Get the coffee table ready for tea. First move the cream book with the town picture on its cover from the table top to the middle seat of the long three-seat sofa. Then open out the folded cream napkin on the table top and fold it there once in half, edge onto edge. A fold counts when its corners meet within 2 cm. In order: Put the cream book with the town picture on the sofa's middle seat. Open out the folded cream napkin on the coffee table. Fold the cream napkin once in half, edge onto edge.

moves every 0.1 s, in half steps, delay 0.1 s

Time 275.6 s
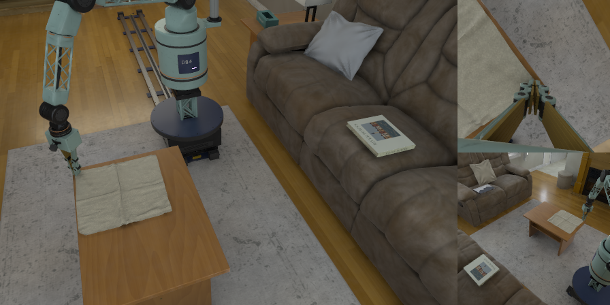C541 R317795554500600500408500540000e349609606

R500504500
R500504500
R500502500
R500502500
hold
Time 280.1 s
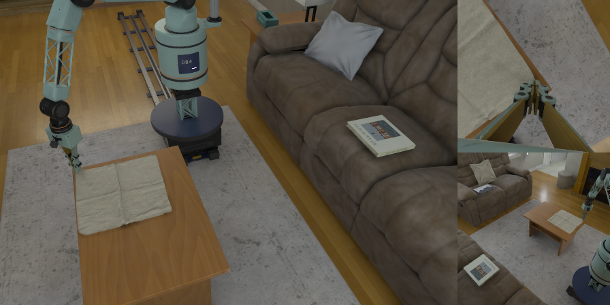C541 R319790554500600500408500540000e351604606

hold
hold
hold
hold
hold
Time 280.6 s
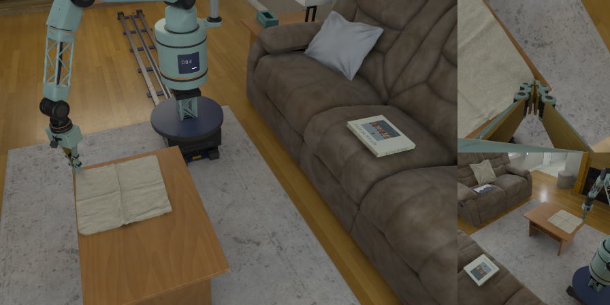C541 R319790554500600500408500540000e351604606

hold
hold
hold
hold
hold
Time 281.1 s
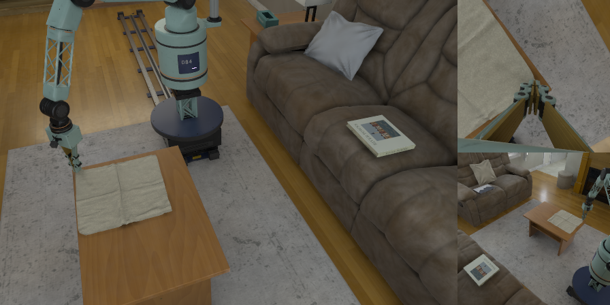C541 R319790554500600500408500540000e351604606

hold
hold
hold
hold
hold
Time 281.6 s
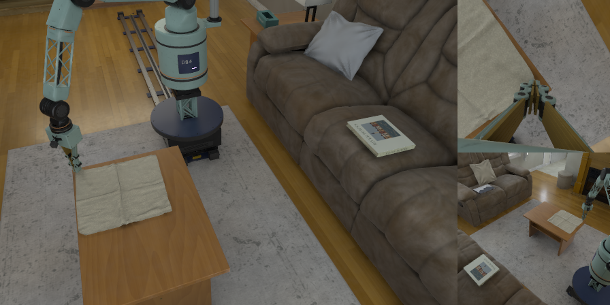C541 R319790554500600500408500540000e351604606

hold
hold
R503488494497498503500
R509472489493492504500
R523446481486484508500
